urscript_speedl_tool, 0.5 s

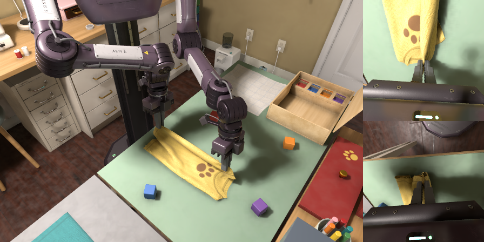R -86 702 665, 0 97 -22, 66 17 73, 4. L 136 699 476, 0 97 -23, 66 17 73, 4. Base. Camera 759, -1 72 70, 100 1 0

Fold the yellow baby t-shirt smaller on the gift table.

speedl(in_tool([0.006, 0.048, 0.026, 0.08, -0.02, -0.01]), a=5) # right
rq_move(241) # right
speedl(in_tool([0.006, 0.051, 0.028, 0.09, -0.04, 0.00]), a=5) # left
rq_move(255) # left
set_base([0.000, 0.000, 0.000])
